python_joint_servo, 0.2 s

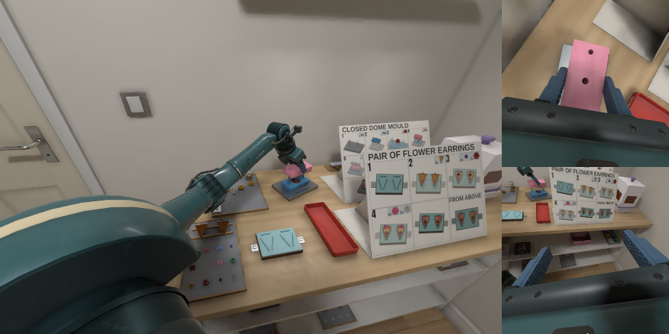R joints -18 50 76 138 -67 82 -32, 299 -342 1128, 77 54 -34, 63 -67 38, 110. L joints 58 35 -27 64 -130 76 -9, 681 363 910, 56 -14 -81, -25 -97 -1, 54. Torso joints 333. Base. Head 44 31. Camera 94 63 1285, 62 60 -51, 70 -72 0
right.servo_j([-0.312, 0.879, 1.330, 2.403, -1.169, 1.436, -0.551])
right.gripper.move(0.110)
left.servo_j([1.006, 0.612, -0.464, 1.112, -2.272, 1.327, -0.166])
left.gripper.move(0.054)
torso.move(0.333)
base.move(0.000, 0.000, 0.000)
head.move(0.769, 0.540)

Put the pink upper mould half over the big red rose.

left.servo_j([0.990, 0.611, -0.465, 1.109, -2.271, 1.308, -0.169])
left.gripper.move(0.045)
head.move(0.766, 0.540)
